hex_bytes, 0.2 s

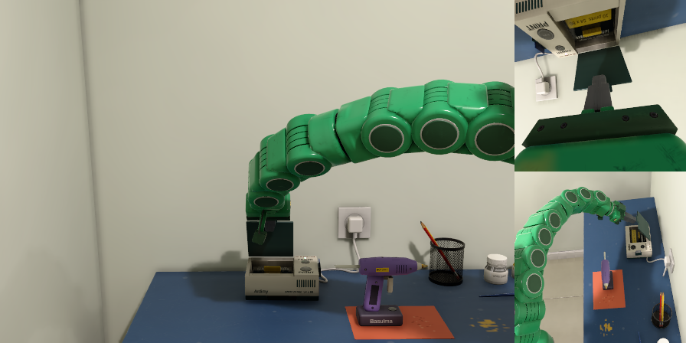R 23 410 1310, 4 65 76, -100 0 5, 0. Camera 584, 0 21 98, 100 1 0

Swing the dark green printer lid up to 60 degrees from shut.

81C802735800800800930
